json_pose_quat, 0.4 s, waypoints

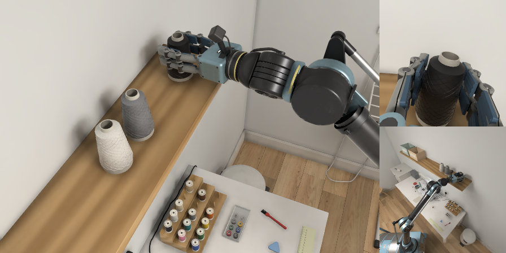R 958 537 1501, 83 54 -14, 54 -84 1, 54. Camera 264 739 2023, 64 -21 -74, -35 -94 -4
{"arm": {"position": [0.958, 0.537, 1.501], "rotation": [0.183, -0.725, -0.216, -0.628], "gripper": 0.054}}

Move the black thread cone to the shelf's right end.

{"arm": {"position": [0.957, 0.536, 1.491], "rotation": [0.184, -0.722, -0.216, -0.631], "gripper": 0.039}}
